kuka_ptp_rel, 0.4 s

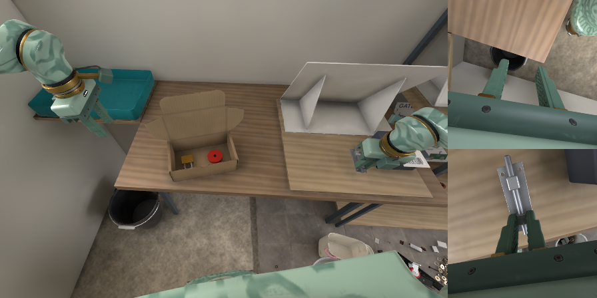R joints 101 86 -126 108 -125 62 -150, 385 -487 69, 16 -6 -99, -30 -95 1, 13. L joints 114 42 -120 88 -95 80 -80, 542 255 200, 1 -10 -100, -99 11 -2, 40. Torso joints 319. Base. Head -9 54. Camera 145 -11 585, 57 -9 -81, -15 -99 0

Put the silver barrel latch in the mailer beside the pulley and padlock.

R: PTP_REL {A1 1.52, A2 1.73, A3 1.85, A4 1.60, A5 -0.44, A6 4.04, A7 -2.44}
R: GRIP(0.0)
L: PTP_REL {A1 0.05, A2 0.07, A3 -0.01, A4 0.12, A5 -0.03, A6 -0.01, A7 0.05}
